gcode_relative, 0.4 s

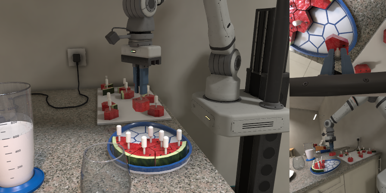R 476 338 143, 0 0 -100, 55 -83 0, 11. Camera 581 1024 323, -16 -95 -28, -99 17 -1

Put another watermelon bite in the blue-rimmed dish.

G91 G1 X21.5 Y63.0 Z-30.7 A0.1 B0.1 C5.8 S8.8
